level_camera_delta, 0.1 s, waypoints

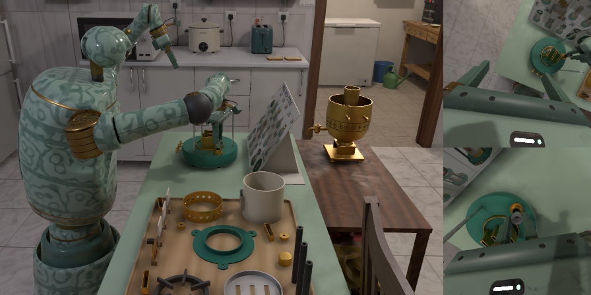R -11 588 1398, -1 100 0, -39 -1 -92, 24. L -190 359 1659, 42 91 8, 18 0 -98, 110. Base. Camera 705, 0 41 91, 100 -1 0

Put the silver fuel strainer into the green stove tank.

R500507501500499499476 L500500500500500501500 B500501500
